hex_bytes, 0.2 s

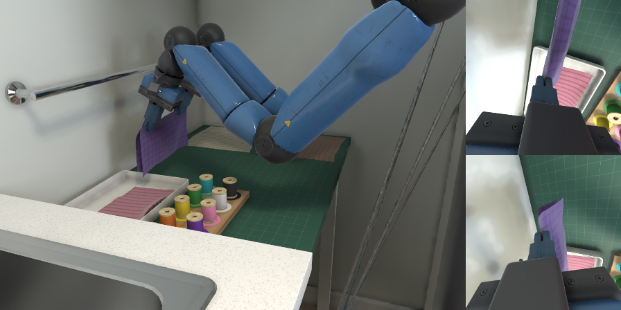R -159 262 1103, -44 88 17, 83 47 -31, 2. L -216 263 948, -44 89 16, 83 47 -31, 2. Base. Camera 437, -1 35 94, 100 3 0

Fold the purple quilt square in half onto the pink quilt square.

6DB7E1805800800800FFF6CE7DC80A800800800FFF800800800
